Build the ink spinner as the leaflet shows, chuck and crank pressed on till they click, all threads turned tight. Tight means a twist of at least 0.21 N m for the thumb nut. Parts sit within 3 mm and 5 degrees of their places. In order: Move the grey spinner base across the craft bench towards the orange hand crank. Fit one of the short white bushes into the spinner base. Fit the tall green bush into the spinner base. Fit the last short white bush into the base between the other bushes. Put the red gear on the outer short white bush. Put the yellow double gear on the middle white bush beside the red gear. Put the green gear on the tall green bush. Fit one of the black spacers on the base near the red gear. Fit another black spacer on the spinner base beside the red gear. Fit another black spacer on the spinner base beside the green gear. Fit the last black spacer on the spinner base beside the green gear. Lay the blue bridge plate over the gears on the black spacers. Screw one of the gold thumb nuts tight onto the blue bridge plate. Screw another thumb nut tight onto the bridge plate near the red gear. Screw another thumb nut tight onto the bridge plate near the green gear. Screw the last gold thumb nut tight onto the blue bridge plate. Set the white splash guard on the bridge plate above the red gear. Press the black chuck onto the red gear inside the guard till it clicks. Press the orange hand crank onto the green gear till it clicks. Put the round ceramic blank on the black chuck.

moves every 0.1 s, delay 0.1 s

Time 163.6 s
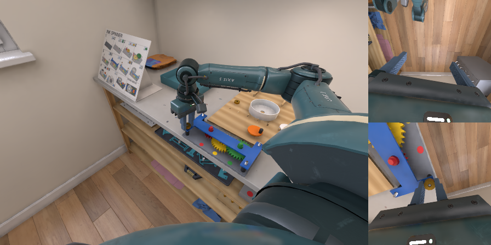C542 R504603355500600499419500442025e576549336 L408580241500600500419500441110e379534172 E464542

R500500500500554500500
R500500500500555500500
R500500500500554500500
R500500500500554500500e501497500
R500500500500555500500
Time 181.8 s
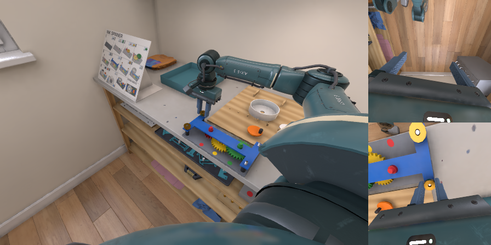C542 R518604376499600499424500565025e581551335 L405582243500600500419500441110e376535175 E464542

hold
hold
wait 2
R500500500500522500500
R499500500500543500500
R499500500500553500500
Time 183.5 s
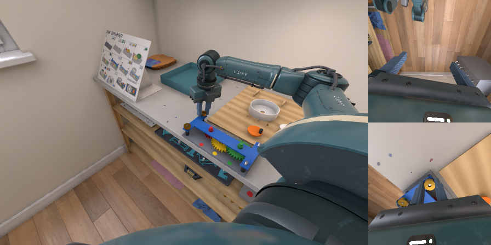C542 R518604376499600500596501529025e581551334 L405582243500600500419500441110e376535175 E464542

R500500500499555500500
R500500500499555500500
R500500500500554500500
R500500500500554500500
R500500500500554500500
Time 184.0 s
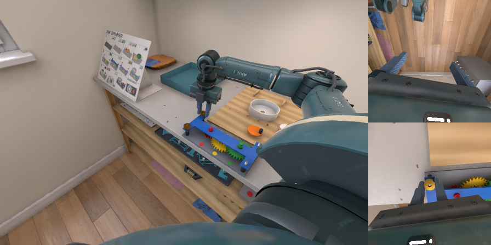C542 R519604376500600500578500437025e581552334 L405582243500600500419500441110e376535175 E464542

R500500500500554500500e499498501
R500500500500554500500
R500500500500554500500
R500500500499551500500
R500500500500533500500
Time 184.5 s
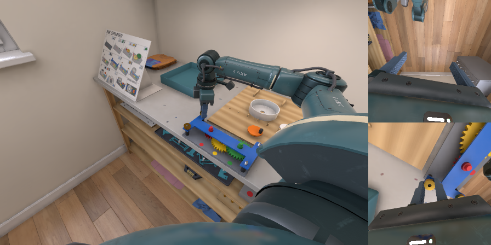C542 R521602374500600499492499400025e583551333 L408581241500600500419500441110e379534172 E464542

R500500500500513500500
hold
hold
R500500500500500500510
hold
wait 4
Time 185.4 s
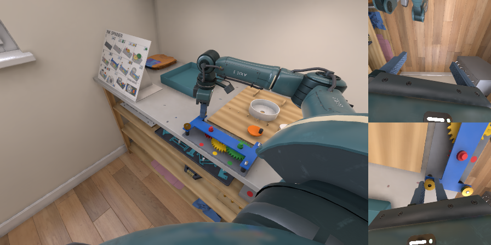C542 R521602374500600499472499404025e583551333 L408581241500600500419500441110e379534172 E464542

hold
hold
R500500500500496500500
R500500500500478500500
R499500500500458500500
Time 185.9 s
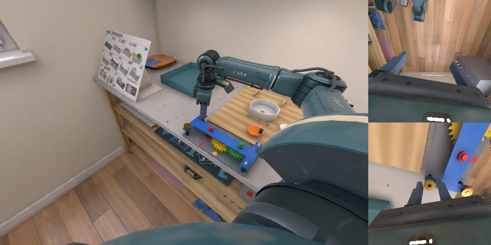C542 R521602374500600499478499403035e583551333 L408581241500600500419500441110e379534172 E464542

R499500500499448501500
R500500500499446501500
R500500500500446500500
R500500500501445500500
R499500500501445501500e501496500
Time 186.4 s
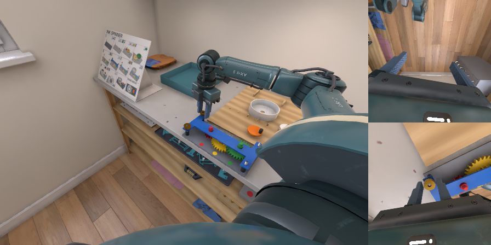C542 R520602374500600499565499424035e583551333 L408581241500600500419500441110e379534172 E464542

R500500500500445501500
R500500500500446500500
R500500500500446500500
R500500500500446500500
R500500500500445500500
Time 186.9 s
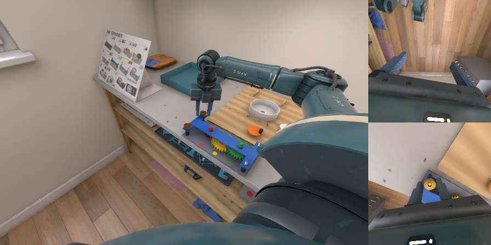C542 R520602373500600499599501512035e583550333 L408581241500600500419500441110e379534172 E464542

R500500500500445500500
R500500500500446501500
R500500500500446501500
R500500500500446500500
R500500500501445500500
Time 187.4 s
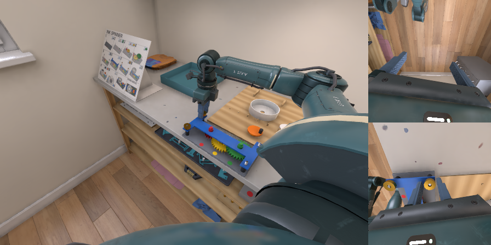C542 R520602373499600499546501589035e583550333 L408581241500600500419500441110e379534172 E464542

R500500501500445500500e501495500
R500500500500445500500
R500500500500446500500
R500500500500446500500
R501500500500446500500
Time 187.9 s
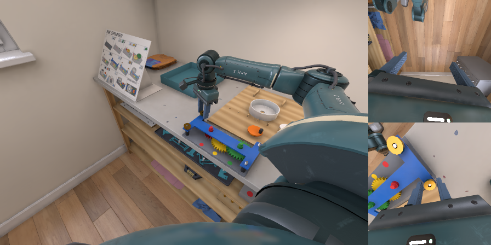C542 R520602373500600499451500587035e583549333 L408581241500600500419500441110e379534172 E464542

R500500500500446500500
R500500500500446500500
R500500500500445500500
R500500500500445500500
R500500500500445500500
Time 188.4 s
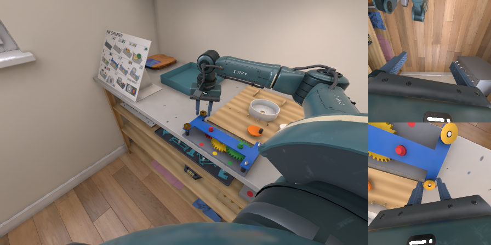C542 R520602373500600500400500508035e583549333 L408581241500600500419500441110e379534172 E464542

R500500500500450500500
R500500500500468500500
R500500500500487500500
hold
R500500500500500500479
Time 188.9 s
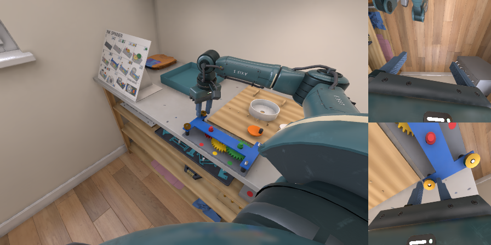C542 R520602374500600500413499451035e583549333 L408581241500600500419500441110e379534172 E464542

hold
hold
hold
R500500500499504500500
R500500500499522500500
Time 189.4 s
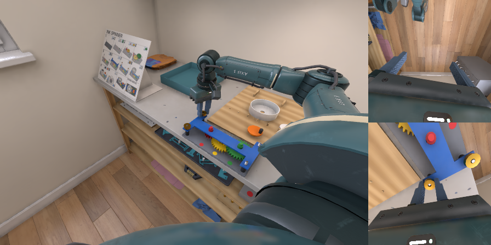C542 R520602374500600500413499452025e583549333 L408581241500600500419500441110e379534172 E464542

R500500500500542500500
R500500500500552500500e499498501
R500500500500554500500
R500500500500554500500
R500500500500555500500
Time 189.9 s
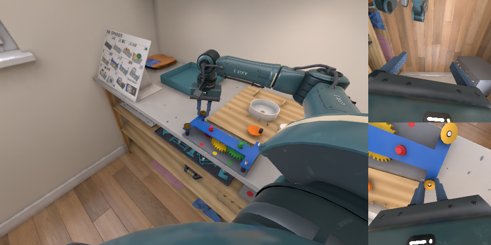C542 R520602374500600499404500527025e583549333 L408580241500600500419500441110e379534172 E464542

R500500500500555500500
R500500500500554500500
R500500500500554500500
R500500500500555500500
R500500500500555500500e499497501
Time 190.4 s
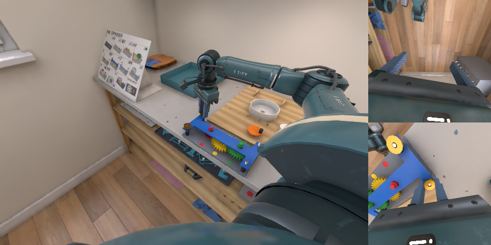C542 R520602374499600499469500595025e583550333 L408580241500600500419500441110e379534172 E464542

R500500500500554500500
R500500500500555500500
R500500500499555500500
R500500500499554500500
R500500500500554500500
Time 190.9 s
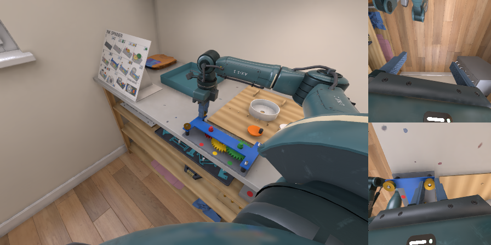C542 R520602374500600500562501578025e583550333 L408581241500600500419500441110e379534172 E464542

R500500500500555500500
R500500500499555500500
R500500500499555500500
R500500500500554500500
R500500500500554500500
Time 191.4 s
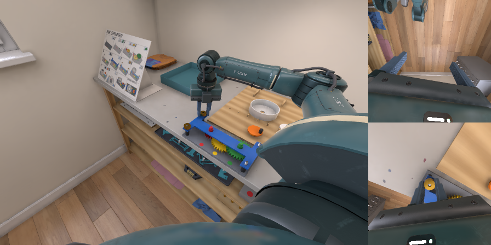C542 R520603374500600499600500491025e583550333 L408581241500600500419500441110e379534172 E464542

R500500500500554500500e499498501
R500500500500555500500
R500500500500555500500
R500500500500555500500
R500500500500554500500
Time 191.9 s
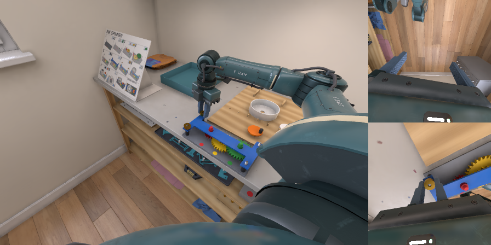C542 R520602374500600500548500412025e583550333 L408580241500600500419500441110e379534172 E464542

R500500500500554500500
R500500500500551500500
R500500500500533500500
R500500500500513500500
hold
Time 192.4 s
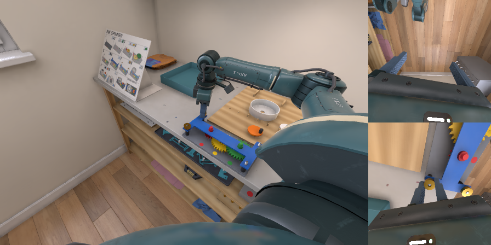C542 R520603374500600500473500404025e583551332 L408580241500600500419500441110e379534172 E464542

hold
R500500500500500500510
hold
hold
hold
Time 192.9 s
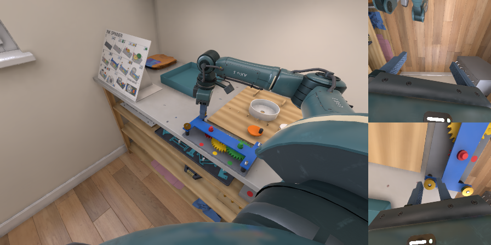C542 R520602374500600500472500404035e583551333 L408580241500600500419500441110e379534172 E464542

R500500500500496500500
R500500500500478500500
R500500500500458500500e501495500
R500500500500448500500
R500500500500446500500
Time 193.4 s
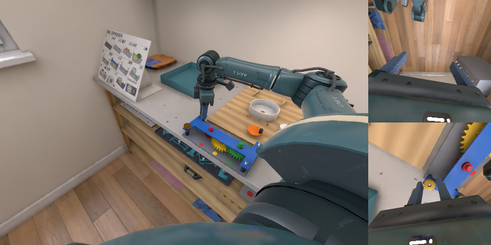C542 R520603374500600499522500402035e583550333 L408580241500600500419500441110e379533172 E464542

R500501500500446500500
R500500500500446500500
R500500500500445500500
R500500500500445500500
R500500500500446500500
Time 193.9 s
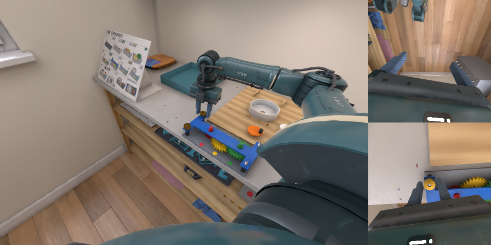C542 R520603374500600499593500464035e583550333 L408581241500600500419500441110e379534172 E464542

R500500500500446501500
R500500500500445501500
R500500500500445500500
R500500500500446500500
R500500500500446500500
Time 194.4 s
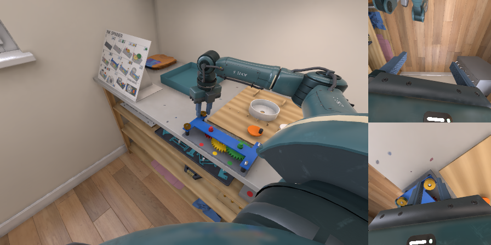C542 R520603373500600499587501549035e583550333 L408581241500600500419500441110e379534172 E464542

R500500500500446500500e501495500
R500500500500445500500
R500499501500445501500
R500500500500446501500
R500500500500446500500
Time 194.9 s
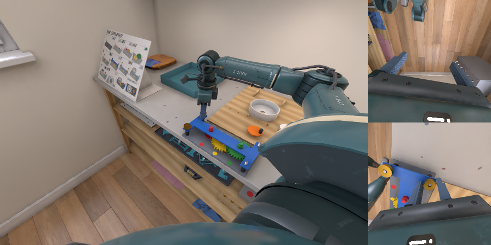C542 R518604376499600499508501600035e581551335 L405582243500600500419500441110e376535175 E464542

R500500500500446500500
R500500500500446500500
R500500500500446500500
R500500500500445500500
R500500500500445501500
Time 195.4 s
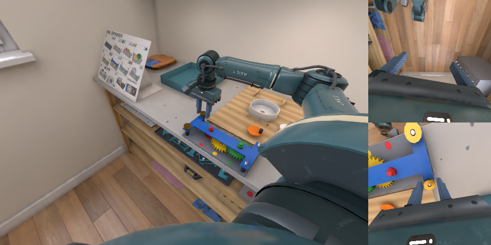C542 R518604376500600499422500562035e581551335 L405582243500600500419500441110e376535175 E464542

R500500500500445501500
R500500500500446500500
R500500500500446500500
R500500500500449500500
R500500500500467500500
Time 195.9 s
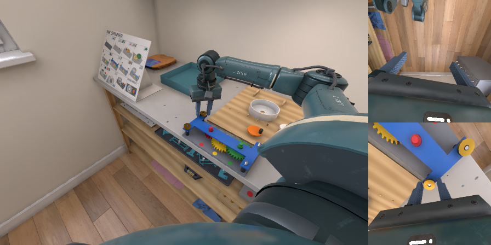C542 R518604376499600499408499462035e581551334 L405582243500600500419500441110e376535175 E464542

hold
R500500500500498500500
R500500500500500500479
hold
hold
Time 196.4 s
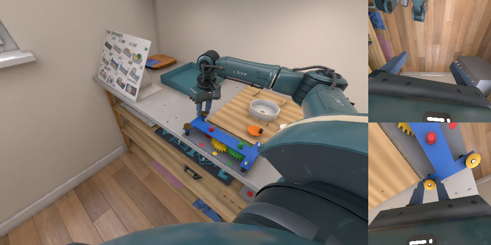C542 R518604376500600499413499452026e581551335 L405582243500600500419500441110e376535175 E464542

hold
R500500500500504500500
R500500500500522500500e501496500
R500500500500542500500
R500500500500552500500
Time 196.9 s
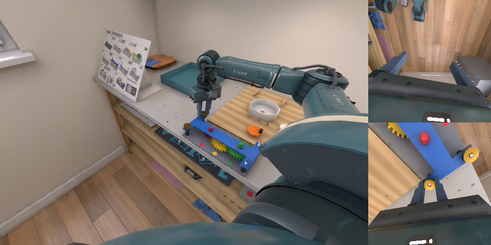C542 R520603374499600499402499480025e583549333 L408581241500600500419500441110e379534172 E464542

R500500500500554500500
R500500500500554500500
R500500500500554500500
R500500500500555499500
R500500500500555499500
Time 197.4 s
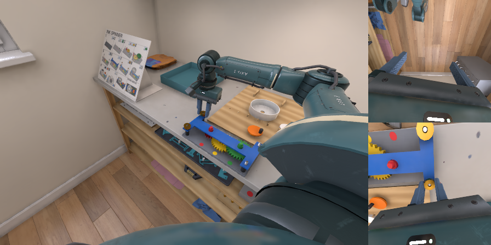C542 R520603374499600499422500562025e583549333 L408580241500600500419500441110e379534172 E464542

R500500500500554500500
R499500500500554500500
R499500500499555500500e499497501
R499500500499554500500
R500500500500554500500
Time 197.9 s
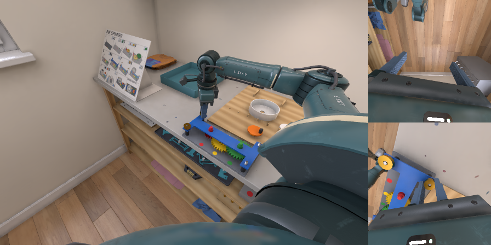C542 R520603374499600499508501600025e583549333 L408580241500600500419500441110e379534172 E464542

R500500500499555500500
R499500500499555500500
R499500500500555500500
R499500500500554500500
R500500500499554500500
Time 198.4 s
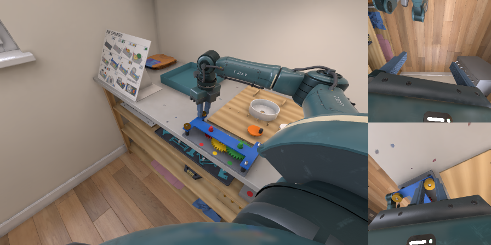C542 R520603374500600500592501540025e583550333 L408580241500600500419500441110e379534172 E464542

R500500500500554500500
R500500500500555500500
R500500500499555500500
R500500500500554500500
R500500500500554500500e500499500
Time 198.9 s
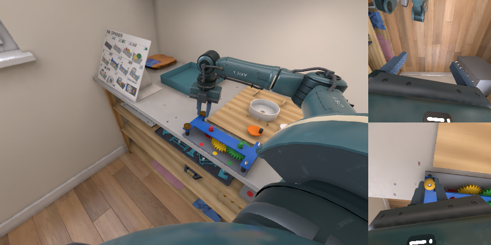C542 R520603374500600499589500454025e583551333 L408580241500600500419500441110e379534172 E464542

R500500500500555500500
R500500500500555500500
R500500500500554500500
R500500500500554500500
R500500500499551500500e499498501
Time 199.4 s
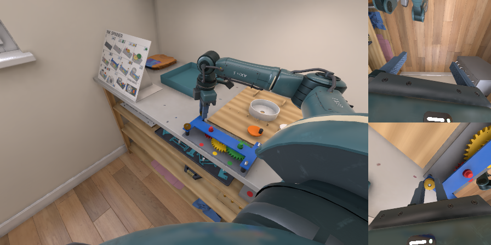C542 R518605376500600500501500400025e581553334 L405582243500600500419500441110e376535175 E464542

R500500500499533500500
hold
R500500500500502500500
hold
hold
R500500500500500500510
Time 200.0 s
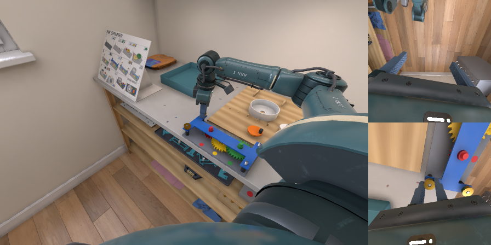C542 R520603374500600500473500404025e583551333 L408581241500600500419500441110e379534172 E464542

hold
hold
hold
R500500500500496500500
R500500500500478500500
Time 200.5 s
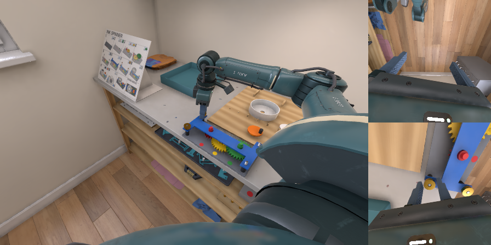C542 R520603374500600500473500404035e583551333 L408581241500600500419500441110e379534172 E464542

R500500500500459500500
R500500500500448500500
R500500500500446500500
R500500500500445500500
R500500500500445500500
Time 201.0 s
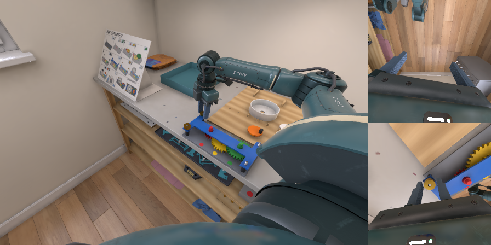C542 R520603374499600499557500418035e583551333 L408581241500600500419500441110e379534172 E464542

R500500500500446500500
R500500500500446500500
R500500500500446500500
R500500500500445500500
R500500500500445500500e501496500
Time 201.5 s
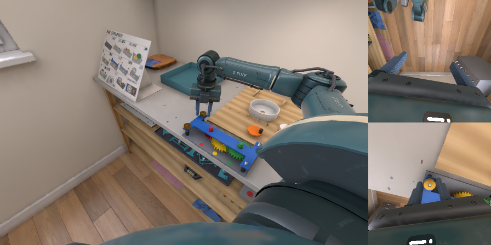C542 R520603374500600499600500502035e583551333 L408581241500600500419500441110e379534172 E464542

R500500500500445500500
R500500500500446501500
R500500500500446501500
R500500500500446500500
R500500500500446500500
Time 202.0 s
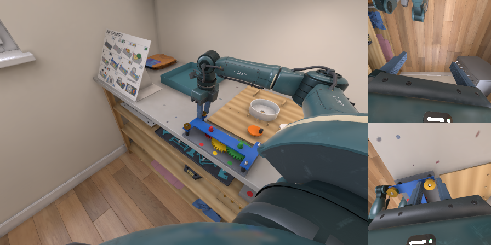C542 R520603374499600499562501579035e583550333 L408580241500600500419500441110e379534172 E464542

R500500500500445500500
R500500500500445501500
R500500500500445500500
R500500500500446500500
R500500500500446500500
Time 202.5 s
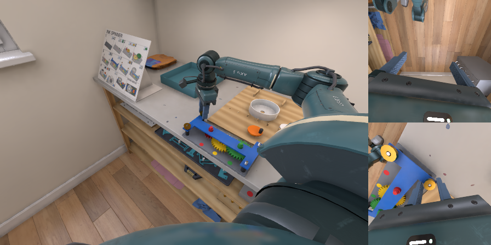C542 R520603374500600499460501592035e583550333 L408580241500600500419500441110e379534172 E464542

R500500500500446501500e501495500
R500500500500445501500
R500500500500445500500
R500500500500446500500
R500500500500446500500
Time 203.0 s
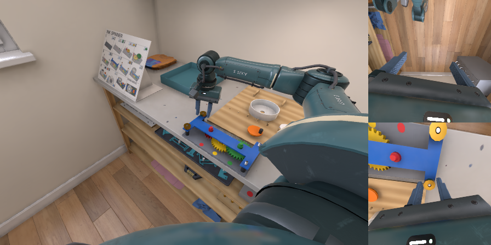C542 R520603374500600499404500527035e583549333 L408581241500600500419500441110e379534172 E464542

R500500500500446500500
R500500500500449500500
R500500500500467500500
hold
hold
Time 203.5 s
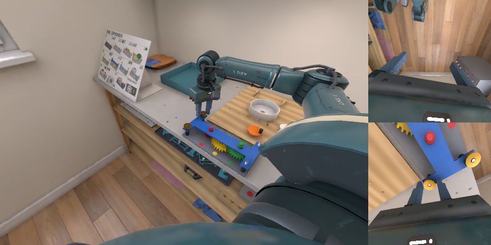C542 R520603374500600499413499451035e583549333 L408581241500600500419500441110e379534172 E464542

R500500500500500500479
hold
hold
hold
R500500500500504500500
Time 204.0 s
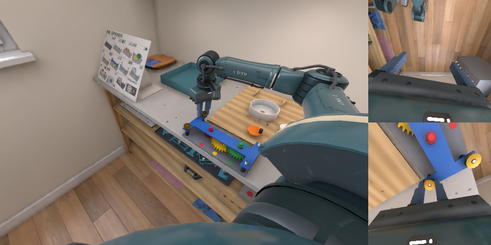C542 R520603374500600499413499451025e583549333 L408581241500600500419500441110e379534172 E464542

R500500500500522500500
R500500500500542500500
R500500500500552500500
R500500500500554500500
R500500500500554500500
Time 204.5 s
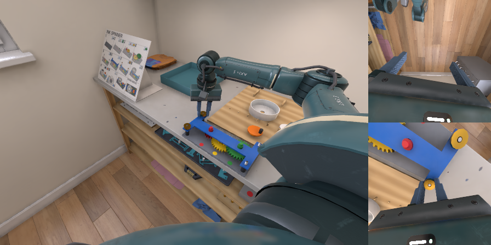C542 R520603374500600499400500508025e583550333 L408581241500600500419500441110e379534172 E464542

R500500500500555500500e499498501
R500500500500555500500
R500500500500554500500
R500500500500554500500
R499500500500555500500
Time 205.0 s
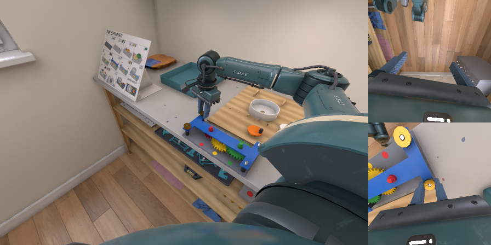C542 R520603374499600499451500587025e583549333 L408580241500600500419500441110e379534172 E464542

R499500500500555500500
R499500500499555500500
R499500500499554500500
R500500500499554500500e499497501
R499500500499555500500
